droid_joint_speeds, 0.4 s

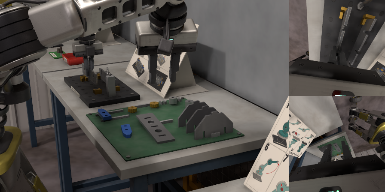R joints 137 65 -121 98 -48 90 -63, 399 -278 1128, -4 40 -92, -100 -8 1, 30. L joints 64 112 -87 92 -81 69 -94, 210 623 899, 0 0 -100, 95 30 0, 6. Torso joints 411. Base. Camera 294 -1198 1395, 7 95 -32, 100 -8 -4

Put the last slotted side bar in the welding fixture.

[0.00, 0.00, 0.00, 0.00, 0.00, 0.00, 0.00, 0.73, -0.01, -0.02, -0.05, -0.03, 0.01, -0.05, -0.02, 1.00, 0.000, 0.000, 0.000, 0.000]
